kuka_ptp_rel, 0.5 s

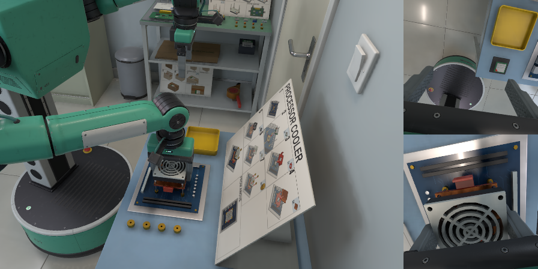R joints 93 37 -97 88 -89 85 -53, 653 -199 56, 0 -1 -100, -97 -26 0, 82. L joints 108 30 -92 99 107 -94 85, 560 94 225, 0 0 -100, 26 -97 0, 110. Torso joints 510. Camera 909 -685 675, -26 71 -66, 93 37 4

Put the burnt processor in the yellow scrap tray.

R: PTP_REL {A1 2.88, A2 0.12, A3 0.54, A4 0.11, A5 2.24, A6 2.34, A7 -0.17}
R: GRIP(69.5)
